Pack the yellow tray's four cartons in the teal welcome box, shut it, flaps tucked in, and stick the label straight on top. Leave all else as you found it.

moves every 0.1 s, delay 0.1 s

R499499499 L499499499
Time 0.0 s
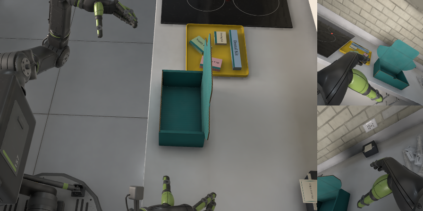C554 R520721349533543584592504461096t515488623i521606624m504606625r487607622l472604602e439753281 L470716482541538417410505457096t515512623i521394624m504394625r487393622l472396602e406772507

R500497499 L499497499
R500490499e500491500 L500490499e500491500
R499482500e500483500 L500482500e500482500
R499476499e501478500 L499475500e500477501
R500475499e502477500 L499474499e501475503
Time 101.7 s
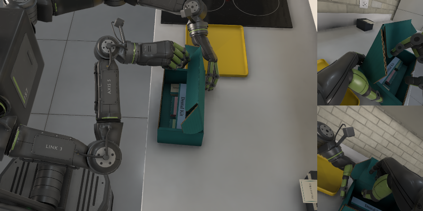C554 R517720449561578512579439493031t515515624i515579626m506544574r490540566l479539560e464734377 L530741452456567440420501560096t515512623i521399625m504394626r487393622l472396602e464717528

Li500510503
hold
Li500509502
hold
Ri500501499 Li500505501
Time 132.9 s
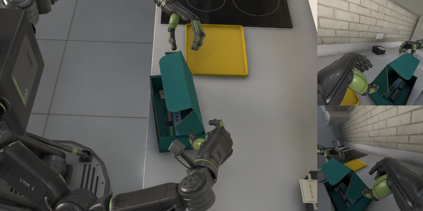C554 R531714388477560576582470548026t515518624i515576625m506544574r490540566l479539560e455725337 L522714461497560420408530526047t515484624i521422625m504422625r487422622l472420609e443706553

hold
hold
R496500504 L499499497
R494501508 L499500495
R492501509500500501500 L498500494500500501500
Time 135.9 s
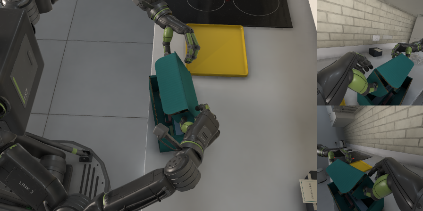C554 R523717400483562577578460549016t514524623i516568624m506544572r490540564l478539558e448735335 L517717449505561421412540526036t515479624i521429625m504427624r487430622l472429609e444703552

R488507496502500487500t501504500i500497500m500500499 L487508498502500487500t501495499i500503499m500504500r500504500l500503500
R488508497502500487500t500496501i499504501m500500502r500500502l500500502 L487509498502500487500i500503499l501503500
R490509497502500487500 L489508498501500488500i500502500
R493506498501500492500t501495501i500504501r500500502 L493505499501500492500t500498500m500501500r500501500l500502500
Rt501497500i500501500m500500502 Li500502500m500501500r500501500
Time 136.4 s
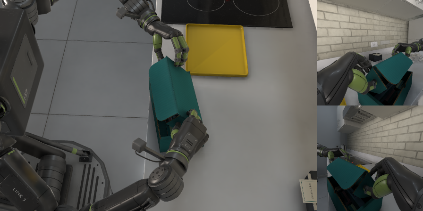C554 R518722398498561579566441547018t514524624i515570625m506543573r490540565l479539559e441744332 L511721449519561423423558527027t515474623i521432624m504431624r487435622l473433609e440711555

Lt501498500i500503500m500502500r500502500
Lt501498500l500501500
Rt502499500 Lt501497500i500503500
R498499500500500499500t502500501 L499500499501500499500t500499500i500502500r500501500l500502500
R495501500498496495500 L496503500504503495500t500500501m500500501
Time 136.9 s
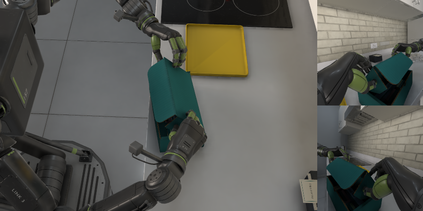C554 R518722398498561579565441547021t514521624i515571625m506543574r490540566l479539559e441744332 L511721449520561423424559527025t515473623i521433625m504433624r487437622l472434610e440711555

R492503499495492491500 L493505500508507492500t500501501i500501500
R493502499494492491500t502502500 L493504499508508493500t500501500
R495501498494493493500 L496502500507507495500t500502500i500501500
R496500499494494495500 L497502500507506497500e506446489
R497500498493493494500t501503499 L497502502509506497500e505444484
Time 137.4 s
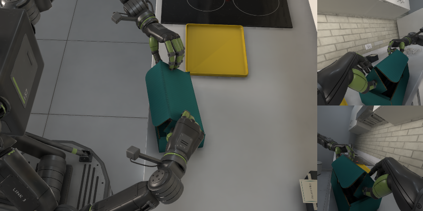C554 R516724397498569573551438560021t515521625i515571625m506543574r490540566l479539559e443742333 L509723449518568429435563543028t515475624i521432626m504433625r487437622l472436609e441691553

R496502498491490493500t501503499 L496503502512509497500t501501500e505444479
R496502499489489493500 L497503503514510497500t500501500i500499499m500497500r500492500l500491500
R496503499488489493500t499500500 L497504503514511497500e504458475
R496503499489491494500i500498500 L497503502512509497500e503474481
L497502501507505499500i499501500m500499500
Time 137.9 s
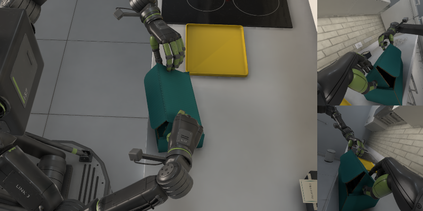C554 R514726396495581558531446578019t516524624i515572625m506543574r490540566l479539559e448736335 L507725450512581443448554566032t515477624i521428625m504430625r487430622l472428610e443668542

R498500500498499499500i500497500 L498500500502501500500
Ri500497500
Ri500496500 Li500503500
R499500500499499500500 L499500500501501500500
R497502500495497498500 L498502498505505499500
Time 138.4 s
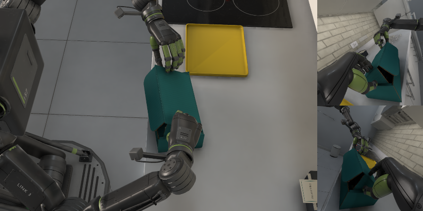C554 R514726396495583555528448581019t515524624i515572626m506543574r490540566l479539559e449735335 L507726451511583446450552569033t515477624i521429626m504430625r487429622l472427609e443666541

R495504501492494496500i501496499 L497504497509508498500
R494506500491493494500 L497506498511508497500i500502499
R495507500492494493500 L496506499510506496500
R495507500495496494500i500496499 L496506499507504496500e503501498
R496506500497498496500i500496499 L496506499503502497500
